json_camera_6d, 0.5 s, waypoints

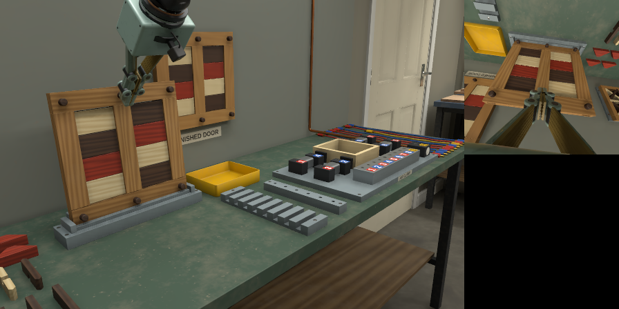R -241 -138 897, -45 56 69, -73 21 -65, 0. Base. Camera 412, -3 -96 -28
{"arm": {"position": [-0.241, -0.138, 0.897], "rotation": [0.505, 0.803, -0.316, -0.734, 0.208, -0.647], "gripper": 0.000}, "base": [0.000, 0.000, 0.000]}

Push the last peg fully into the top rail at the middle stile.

{"arm": {"position": [-0.221, -0.133, 0.879], "rotation": [0.502, 0.810, -0.304, -0.734, 0.212, -0.646], "gripper": 0.015}, "base": [0.000, 0.000, -0.001]}
